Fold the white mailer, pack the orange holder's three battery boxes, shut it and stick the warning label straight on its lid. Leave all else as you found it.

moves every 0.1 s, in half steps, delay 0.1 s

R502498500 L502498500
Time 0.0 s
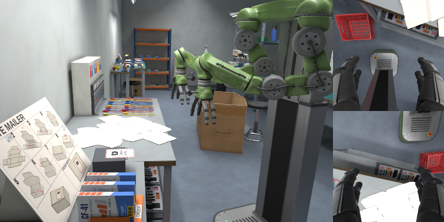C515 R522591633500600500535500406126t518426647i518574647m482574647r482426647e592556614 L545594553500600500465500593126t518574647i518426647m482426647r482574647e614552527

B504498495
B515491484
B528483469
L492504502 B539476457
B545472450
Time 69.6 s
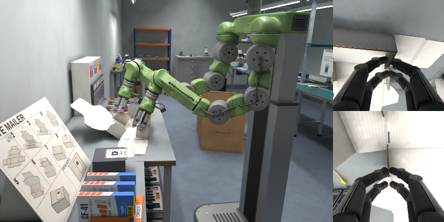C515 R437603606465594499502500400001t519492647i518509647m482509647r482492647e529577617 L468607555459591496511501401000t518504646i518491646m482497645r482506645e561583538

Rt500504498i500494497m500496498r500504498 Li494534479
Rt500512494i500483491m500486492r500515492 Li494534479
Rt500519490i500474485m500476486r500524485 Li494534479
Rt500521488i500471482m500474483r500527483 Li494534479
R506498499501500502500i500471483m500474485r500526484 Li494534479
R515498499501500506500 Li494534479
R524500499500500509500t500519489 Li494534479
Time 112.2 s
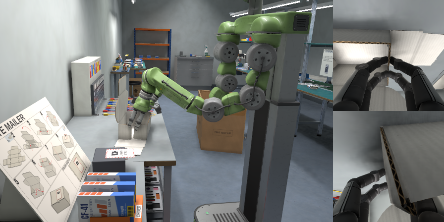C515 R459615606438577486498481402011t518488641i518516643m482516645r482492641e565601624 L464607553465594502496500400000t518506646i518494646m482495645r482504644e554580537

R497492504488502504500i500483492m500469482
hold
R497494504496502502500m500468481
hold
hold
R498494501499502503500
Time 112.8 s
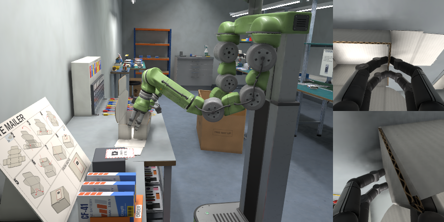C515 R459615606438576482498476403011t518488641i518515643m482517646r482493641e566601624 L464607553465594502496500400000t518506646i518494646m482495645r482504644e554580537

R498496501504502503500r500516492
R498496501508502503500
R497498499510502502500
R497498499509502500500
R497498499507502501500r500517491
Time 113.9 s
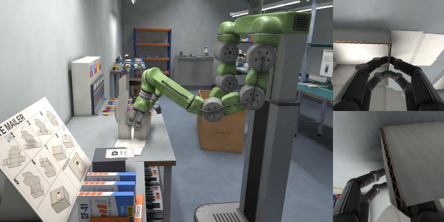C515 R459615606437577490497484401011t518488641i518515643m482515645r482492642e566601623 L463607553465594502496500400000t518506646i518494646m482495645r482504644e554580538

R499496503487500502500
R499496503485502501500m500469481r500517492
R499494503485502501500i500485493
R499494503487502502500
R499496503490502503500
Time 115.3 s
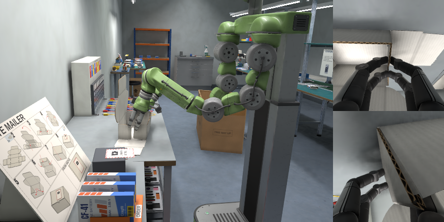C515 R459614606437575480497473404011t518487641i518514643m482516646r482493642e566601625 L463607553465594502496500400000t518506646i518494646m482495645r482504644e554580537

R498500501510500502500
R497502499512502501500
R497504499510502502500
R498504501507502501500
R500504500504500500500i499487494m499469480r499516492
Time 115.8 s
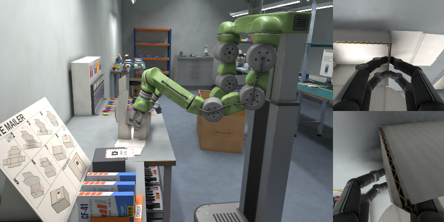C515 R458615606437577488498482402010t518488641i518514643m482515645r482492642e566601624 L463607553465593502496500400000t518506646i518494646m482495645r482504644e554580538

R500502500503500501500i499487494m499469480r499517492
Ri499487494m499469480r499517492
Ri499487494r499517492
Ri499487495r499517492
Ri499487495r499517492
Ri499487495r499518492
Rt501505498i499488495m499472482r499516492
R498504501502500504500t501504499i499491496m499474484r499514494
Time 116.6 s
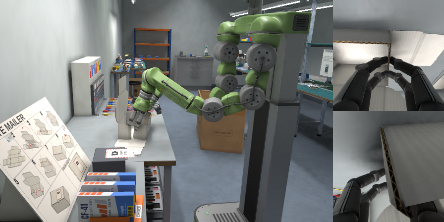C515 R459615606437577490497485401010t518488641i518514643m482514645r482491642e566601623 L463607553465594502496500400000t518506646i518494646m482495645r482504644e554580538

R499510503506502508500t500503500i499493497m499475485r499512495
R501520502512502510500t500501501i499494498m499476486r499511496
R500532504514502511500i499495498m499476486r499510496
R502540504513500507500i499496499m499478487r499510497
R504544503510500502500i499497500m499480489r499509497
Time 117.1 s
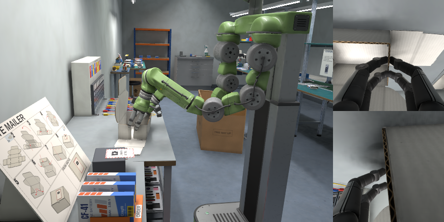C515 R458617606430572497497493400009t519488642i518513642m482512643r482492642e570602624 L463607553464593502496500400000t518506646i518494646m482495645r482504644e553580538

R503546501513502500500i500494498m500485494r500511495
R503546501518502500500t500500499
R502548499521502501500r500510495
R501548497521504503500
R503550496520506504500t500499500
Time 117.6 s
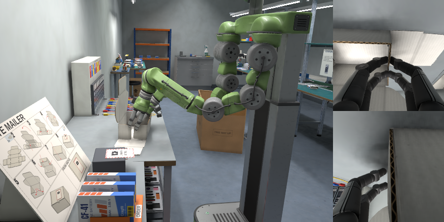C515 R458617607432573502501504400009t519489641i518514642m482512643r482492642e569601623 L463607553464593501496500400000t518506646i518494646m482495645r482504644e553580538

Rm500486494
Ri500492497
R494504496500500500500 L494504496500500500500
hold
hold
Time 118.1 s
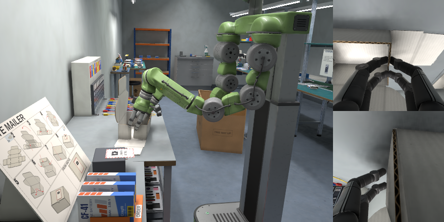C515 R458617606434576500505504400010t519488641i518514642m482510643r482490642e567601622 L463607553463593501496500400000t518506646i518494646m482495645r482505645e554581538

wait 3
L502506499
hold
Ri500494498
R504508498t500499501i500495498m500489495r500511496
R504510498506504504500m500490495
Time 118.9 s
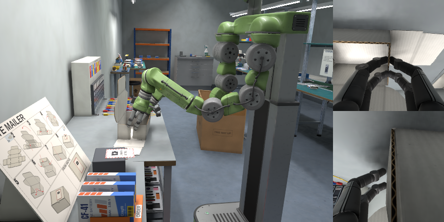C515 R457617606433574502503505400010t519488641i518514642m482510643r482490642e567601622 L463607553464593501496500400000t518506646i518494646m482495645r482505645e554581538

R504516498511504504500i500496498m500490496r500510496
R505520497512506505500t500499500
R505526497512506505500m500490496 L502506499501500497500
R507532496512506505500i500495498
R507538496514508506500
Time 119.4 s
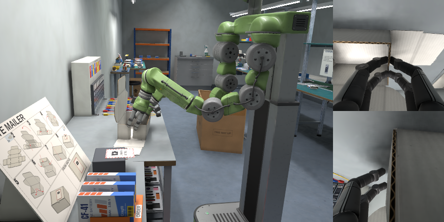C515 R457617606433574505503510401013t519486642i518516643m482511643r482490642e567601622 L463607553464593501496500400000t518506646i518494646m482495645r482505645e554580538

R509544496515510508500
R510548497515512508500
R510554497516512510500
R512558496517514512500r500509496 L499506498
R512564496519514511500r500509497
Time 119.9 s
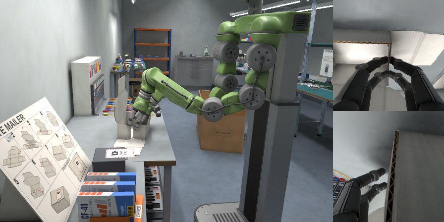C515 R457617606433574509503515401014t519486642i518517643m482511643r482490642e567601621 L463607553464593501496500400000t518506646i518494646m482495645r482505645e553580538

R511564499521510512500i500494498
R511566499
R512568501
Rr500513495
Ri500502503m500497499r500516494
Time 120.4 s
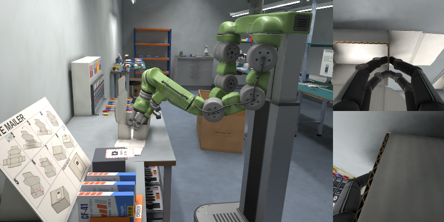C515 R457619605433572518498522402008t519486642i518510639m482505641r482484645e566601620 L463607552464593502497501400000t518506646i518494646m482495645r482505645e554581537

hold
Rm500497499
hold
L496502502500500500500
hold
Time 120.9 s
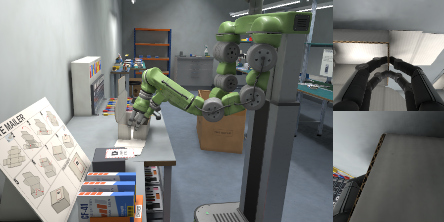C515 R457619605432571518496521402007t519486642i518510638m482505641r482484645e566601620 L463607552464593502496501400000t519506646i518494646m482495645r482505645e553580537

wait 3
L497502504
Lm500529481r500471481
Lt500478487m500529480r500471480
Ri500501503m500496498r500517493 Lt500480489i500529482m500526483r500474483
R513554513t500505498i500496501m500491495r500522490 Lt500491495i500514493m500511493r500489493
R513550513i500495501m500490495r500523490 L496504504499500498500t500501500i500499500m500497500r500503500
R513546513 Lt500502500i500499500m500495500r500505500
R513540513 L497502504499500498500i500498500m500495501r500505501
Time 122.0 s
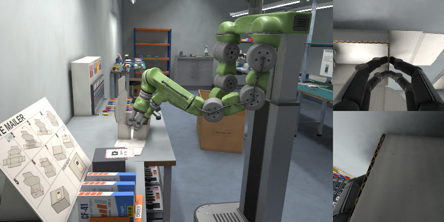C515 R457619605432571518496521402006t519488642i518510638m482504640r482484644e566601620 L463607553464593502496501400000t518507646i518493646m482494644r482506645e554580538

R513532513 L499500503t500502500i500498500
R512526512r500522490 L501494502t500503500i500497500m500496500r500504500
R512520512 L505486502t500510500i500490500m500490501r500510501
R512514512 L509478504t500515500i500485500m500485501r500515501
R512510510 L513464500499500498500t500518500i500481500m500482501r500519501
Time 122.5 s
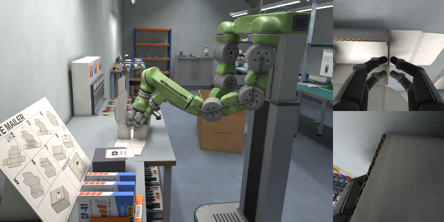C515 R458619605432571519496522403005t519489641i518510639m482505641r482485644e567601620 L463606552465594502496500400009t518513646i518488646m482487645r482513645e553580538

R511508508i500494500 L515448495498500496500t500519501i500481501m500481501r500519501
R507506505 L510450484498500492500t500518500i500481500m500481500r500519500
L500460473497500486500t500518500i500481500m500481500r500519500
L488474462495498480500t500518500i500481500m500481500r500519500
L480484456495498476500t500518500i500481500m500482500r500518500
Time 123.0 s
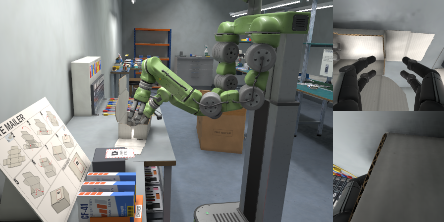C515 R459618606432570520495523403006t519489641i518510639m482505641r482485644e568601621 L465595549470595501496499400065t518541646i518461647m482460647r482540647e550573537

R504506504500498504500 L479492453494498474500t500515500i500481500m500482500r500518500
R504502504497498504500 L478494451495500476500t500516500i500481499m500482499r500518499
R503498514493498504500 L480498445494500479500t500516500i500483499m500483499r500517499
R501492524487496504500m500489494 L480500438495498480500t500509501m500489500
R499490538488496504500 L486506436496498484500t500505500i500495500r500505500
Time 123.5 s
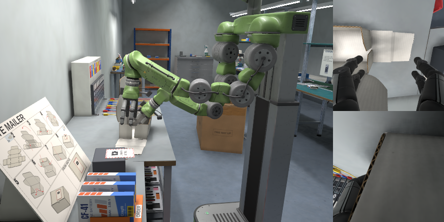C515 R459618607432571518495520402005t519488641i518510640m482506641r482486644e569602621 L460593536492600495497495400121t518568647i518431647m482431646r482569647e537557533

R496492551i500494498r500520490 L491508433497500490500t500504499
R494496556m500487493r500519491 L496510437t500502499
R494498559501500502500 L498510443
R493498562 L500510455498500501500
R494498561 L502508468
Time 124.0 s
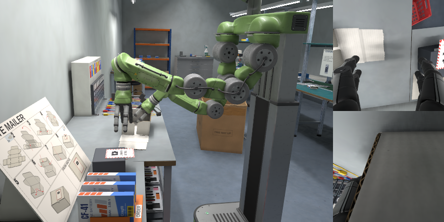C515 R457617620430571513496515401005t519487642i518509640m482507641r482487644e571602624 L457595519501600494497494400126t518574646i518426646m482426647r482574646e531553526

R494500552 L503520479
R496506538 L502538486500500500500
R500510522 L504552489
R502510508 L504554489
Rm500487494 L503538492
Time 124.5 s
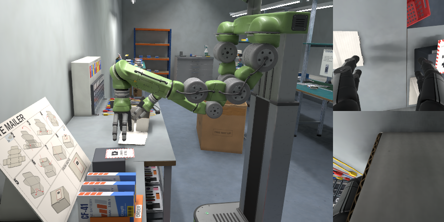C515 R455618632430570513496514401005t519488642i518509640m482506641r482487644e571602626 L457603514501600493497493400126t518574646i518426646m482426647r482574647e531557523

L501514497
R503508501501500502500 L501500502
Ri500494497
R503506501
hold
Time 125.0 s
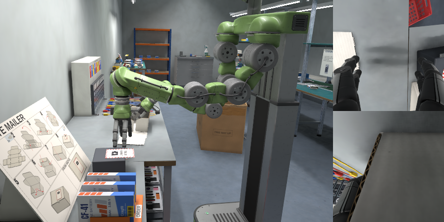C515 R455618632431571514496515401005t519488642i518509640m482506641r482487644e570602626 L457608513501600493497493400126t518574646i518426646m482426647r482574647e532561523

hold
L504496500
hold
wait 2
R503506501499500503500 L505502502
R503506501496500502500 L509506504500498500500
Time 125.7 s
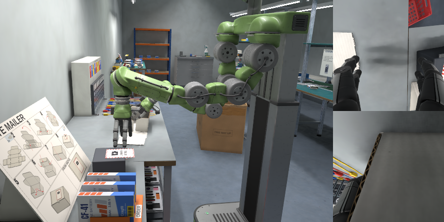C515 R455618632431571514496515401005t519488642i518509640m482506641r482487644e570602626 L457608513501600493497493400126t518574646i518426646m482426647r482574647e532561523

R504506503493500504500 L515512508
R503506505490500503500r500518492 L521516510500496500500
R503506505488500504500 L521514510
R504506504488498504500 L514508506
R504506503491498504500 L506504504
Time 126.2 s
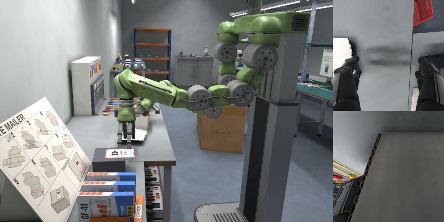C515 R455618632431572509495508400005t519488642i518509640m482506641r482487644e570602626 L461611514501600493499493400126t518574646i518426646m482426647r482574647e536564524

R503508501493500504500
hold
hold
R503508501499498503500 L503510505
L503520510
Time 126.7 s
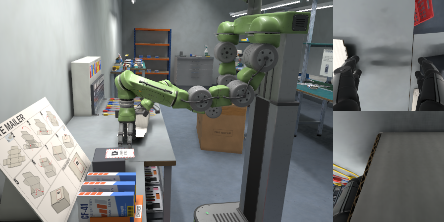C515 R455618632431572506495504400005t519488642i518509639m482506641r482487644e570602627 L461612515501600493499493400126t518574646i518426646m482426647r482574647e536565524

R504508498504500503500 L504522522
R504510498509500504500i500493498 L503512532499500503500
R504510498511498504500 L502494530
R503510496511498504500 L502476526i500496499
R502512495511500504500m500488494 L501474520i500494498m500494498
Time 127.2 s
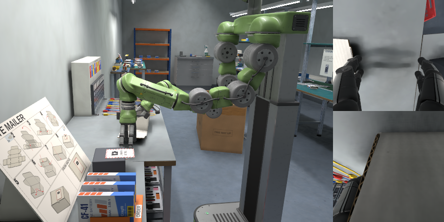C515 R455618632431572511495510401005t519487642i518508640m482506641r482486645e570602626 L462614520500600493499493400126t518574646i518431648m482431649r482574647e537568527

R503512496508498503500i500495497 L502480517i500493497m500493497
R503512496504498504500 L501480529i500493497
Ri500494497 L502476544i500492497m500492496
R503510496502500504500 L502478557i500492497m500492496
L502488566
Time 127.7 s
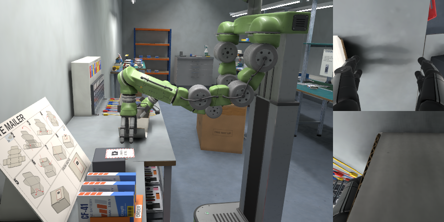C515 R455619632431571514496515401005t519487642i518508639m482506641r482486645e570602626 L462608527500600493499493400126t518574646i518425646m482427647r482574647e537565529

L503500568m500495498
L502510566i500502500
L502518562i500503501m500498499
L502524557i500502501m500498499
L502528548
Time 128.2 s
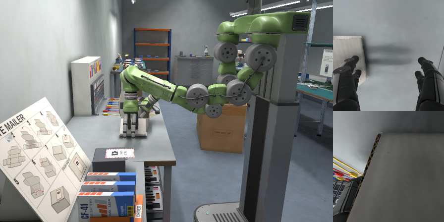C515 R455619632432572514496516401005t519487642i518508639m482506641r482486645e570602626 L462610544500600493499493400126t518574646i518426646m482426646r482574647e536565537

L503526537
L502508526m500496499
L499484521503500501500
L494468519508500503500e495480503
L487460520515500508500m500499500e494484496
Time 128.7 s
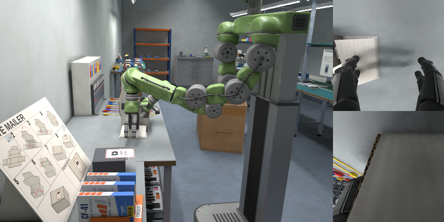C515 R455619632432572514496516401005t519487642i518508639m482506641r482486645e570602626 L462612553500600494499494400126t518574646i518426647m482423645r482574647e536566541

L483452520525500510500m500501500e492490488
L484454521531500509500m500501501e491496482
L483472533536498509500m500502501
L484502544536498509500m500502501
L491530545536498505500
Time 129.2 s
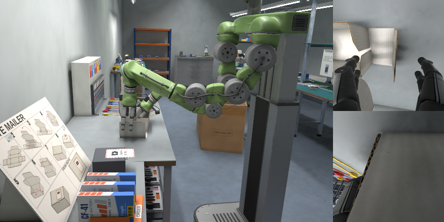C515 R455619632432572514496516401005t519487642i518508639m482506641r482486645e570602626 L457603561492598519500519402126t518574646i518426647m482424646r482574647e534565538

L500546536535498503500m500502500
L512550528528500502500
L521542523519500502500
L517526521509500500500
L509512518
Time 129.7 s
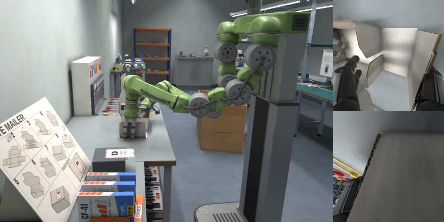C515 R455619632432572514496516401005t519487642i518508639m482506641r482486645e570602626 L458613570490590542500542409126t518574646i518426647m482426646r482574647e538575535

L502504517t500499501
L501504515
hold
Ri500493497 L502502504t500496502
L504494503t500495502
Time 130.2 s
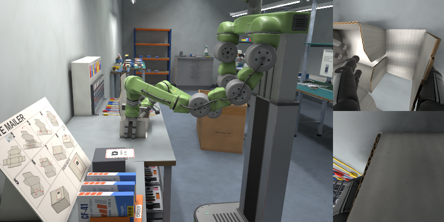C515 R455619632432572514496516401005t519487642i518508639m482506641r482486645e570602626 L459613574490591541500541409126t518577646i518426647m482426646r482576646e538575537

L502486504
L501476506t500495502r500497501
L502468513t500494502
L503464519r500496502
L503464523t501493502
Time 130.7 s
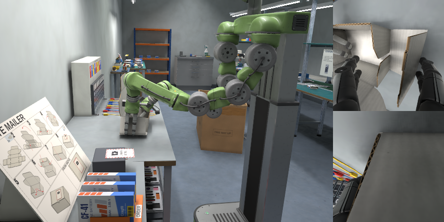C515 R455619632432572514496516401005t519487642i518508639m482506641r482486645e570602626 L459608575490590541500542409126t518577646i518426647m482426646r482575646e538574538

L502466530t501492503
L503470537t501491503
L503476541t500490504r500495502
L504482545t500488504r500494502
L503490547t500486505
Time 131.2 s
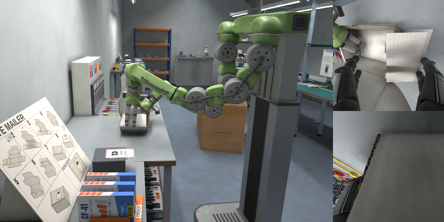C515 R455619632432572514496516401005t519487642i518508639m482506641r482486645e570602626 L458600582490591540500540408126t519580644i518426647m482426646r482577646e536570541

L503498547t500485506r500493503
L504506545t500483506r500492503
R503510496 L503514538t500481507
L504520527t500480507r500492503
L504522509t500481507
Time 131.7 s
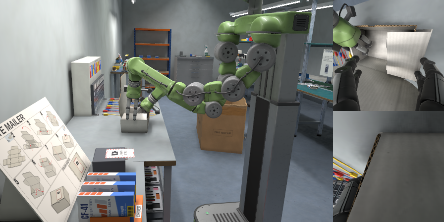C515 R455619632432572514496516401005t519487642i518508639m482506641r482486645e569602626 L458595591490592538500538407126t518576645i518426647m482426646r482571648e533565547

L504516476t500485505r500499500
L499488440t500494502r500503499
L496468415503498505500t500499500r500505498
L492466408497498508500t500503499r500505498
L494476438496498506500t500509497r500504499
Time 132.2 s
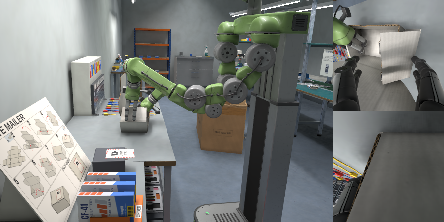C515 R455619632432572514496516401005t519487642i518508639m482506641r482486645e570602626 L458593579488591540500540408119t518561651i518426647m482426646r482571648e534567542

L499490476t500511496
L501498497t500509497
Lt500505498
hold
Lt500501500
L503498496500498500500t500494500i500506500m500506500r500494500
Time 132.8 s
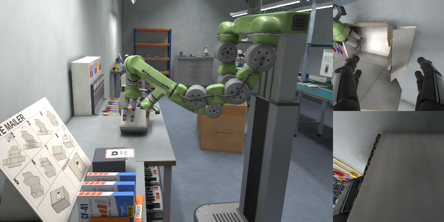C515 R455619632432572514496516401005t519487642i518508639m482506641r482486645e570602626 L457592574486591539500539408126t518573646i518426647m482426646r482574647e535567538

L504496489500492500500t500488500i500511500m500512500r500489500
L505494475498484501500t500488500i500511500m500512500r500489500
L508490462499476503500t500491500i500510499m500511500r500490499
L511488454500470504500t500494500i500510499m500512500r500490499
L512488452498466505500t500496500i500511500m500512500r500490500
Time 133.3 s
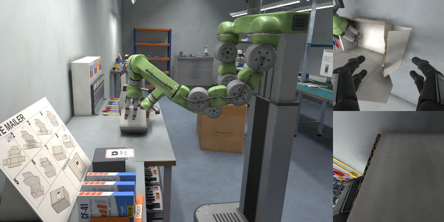C515 R455619632432572514496516401005t519487642i518508639m482506641r482486645e570602626 L458590568480591536512539409103t518559647i518440647m482441647r482560647e537569537

L511490454499466503500t500495500i500512500m500512500r500489500
Ri500492496 L509496460499468503500t500494500i500512500m500512500r500488500
L507504465502468504500t500492500i500512500m500512500r500489500
L507516474505468506500t500492500i500512500m500512500r500489500
L505526484507468505500t500491500i500512500m500511500r500488500
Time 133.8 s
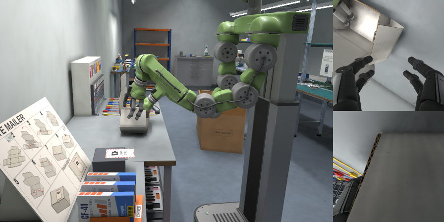C515 R455619632432572514496516401005t519487642i518508639m482506641r482486645e570602626 L460589557467590529537541417076t518550647i518458647m482460647r482543647e544575533

L504534489507468505500t500491500i500505500m500505500r500490500
L503538492508470507500t500491500i500505500m500504500r500495500
L504540496511470508500t500490500i500503500r500497500
L504542496511470508500t500499499i500505499m500505499r500496499
L503542496510470506500t500494499i500513498m500512498r500487498
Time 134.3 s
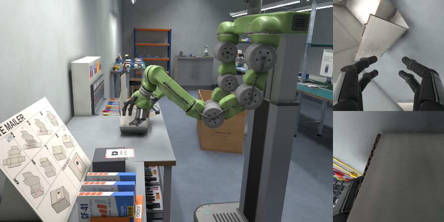C515 R455619632432572514496516401005t519487642i518508639m482506641r482486645e570602626 L460599554454585524556550434053t518536647i518467647m482468647r482533647e553586533

L502540504510470506500t500496500i500501500m500499500r500499500
L502534517508474507500t500493499i500505499m500504499r500495499
L502522535505482506500t500498500i500494501m500494501r500506501
L500502549500496504500
L501486555496508502500i500494501
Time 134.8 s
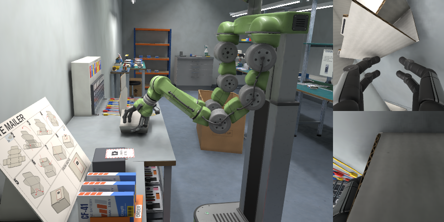C515 R455619632432572514496516401005t519487642i518508639m482506641r482486645e570602626 L460607559444581519566557451042t518531646i518473646m482472646r482528646e561593534

L498478555493518504500i500495501
L496476551489524505500i500496501
L495480549484528508500
L495486549481530507500
L495494545479530508500i500501500
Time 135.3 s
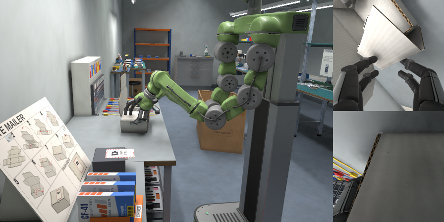C515 R455619632432572514496516401005t519487642i518508639m482506641r482486645e570602626 L459602573444580521552553433049t518532646i518467647m482469647r482531647e558590540

L495502536477528507500
L496510529475528508500
L497516521474528506500t500500501i500502500
L497520517474528506500
L497520513474526506500i500502499
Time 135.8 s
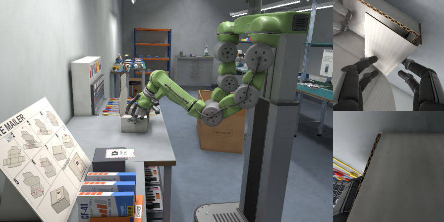C515 R455619632432572514496516401005t519487642i518508639m482506641r482486645e570602626 L458604581445582517529538412049t518532647i518467647m482469647r482531647e556588544

L498524510473526504500t500499500
L498526510473526504500
Rr500518492 L498528510470524503500t500498499i500502500
L499524507475520504500
L499516503481514503500t500499499
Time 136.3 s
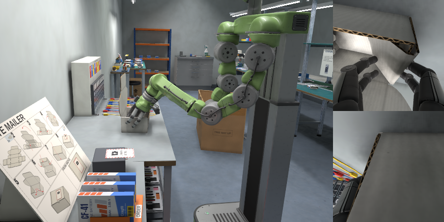C515 R455619632432572514496516401005t519487642i518508639m482506641r482486645e570602626 L457610584445583510506515401048t518531647i518468646m482469647r482531647e556587547

L501510502489508501500i500502500
L500504500
hold
hold
Lt500500501
L500502496499500503500t500501501i500500501m500506500r500494500
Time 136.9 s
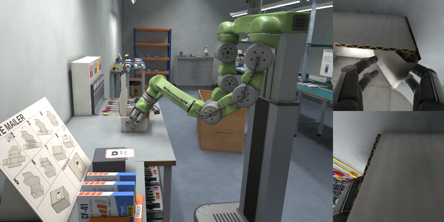C515 R455619632432572514496516401005t519487642i518508639m482506641r482486645e570602626 L457612585445583507500509400047t518531646i518469646m482469647r482531647e556587548

L501504493m500511500r500489500
L502508490500500504500m500512500r500488500
L501508488498500505500m500512500r500500499
L503510487498500505500i500501500m500512500r500503500
L503510487498500505500t500489497i500515496m500511495r500486495
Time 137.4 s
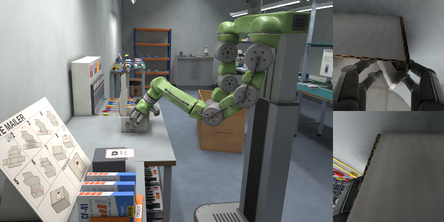C515 R455619632432572514496516401005t519487642i518508639m482506641r482486645e570602626 L457613583442581507500508400049t518532647i518467647m482480647r482524647e558589547

L503508487498498505500t500479494i500528491m500523488r500472489
L503508487498498505500t500474490i500535485m500531481r500463482
L502504490504500504500t500483493i500525489m500527484r500473486
Rt500503499 L502500490510500502500t500490496
L502498495514500502500t500492497i500519492m500526486r500476488
